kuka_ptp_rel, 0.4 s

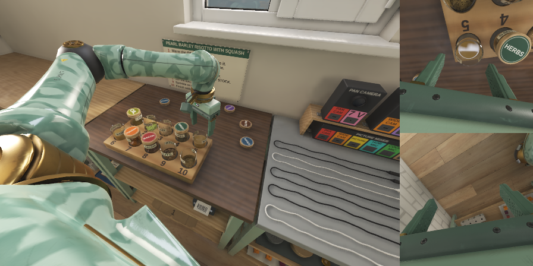R joints 58 115 -128 102 116 -14 -36, 29 -605 729, 0 -1 -100, -1 100 -1, 110. L joints 110 61 -102 112 125 -103 76, 464 302 945, 0 0 -100, 10 100 0, 73. Torso joints 275. Base. Head 40 45. Camera 154 52 1312, 54 45 -71, 64 -77 0

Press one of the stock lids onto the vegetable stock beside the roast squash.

R: PTP_REL {A1 -0.05, A2 -0.02, A3 0.04, A4 0.01, A5 -0.03, A6 0.02, A7 0.04}
L: PTP_REL {A1 -4.31, A2 -17.37, A3 1.32, A4 -17.77, A5 -0.97, A6 2.91, A7 -1.63}
